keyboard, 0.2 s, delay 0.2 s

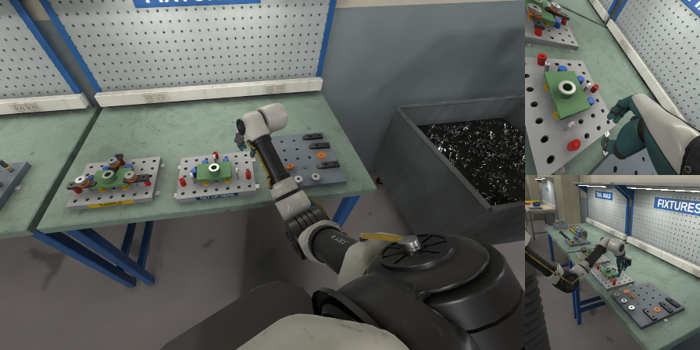R -54 558 580, 0 100 3, -66 -2 75, 34, tips 15 23 124, 23 72 126, 7 73 125, -10 40 66, -21 39 59. Base. Head -30 50. Camera 1535, 0 77 64, 100 0 0

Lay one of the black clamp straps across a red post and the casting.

> d44 w18 k1 e5
